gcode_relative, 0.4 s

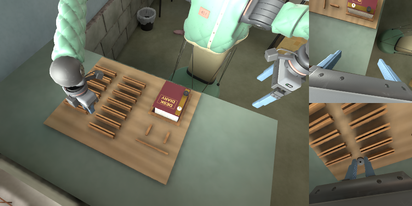R 945 -132 939, 0 -1 -100, -2 100 -1, 21. L 604 357 1075, 5 -24 -97, -98 -19 0, 110. Base. Camera 1087 260 1530, -45 -29 -85, -57 82 2

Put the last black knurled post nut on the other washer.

T1 G91 G1 X-55.5 Y73.9 Z3.7 A0.0 B0.0 C0.0 S0.3
T2 G91 G1 X0.7 Y0.0 Z-0.4
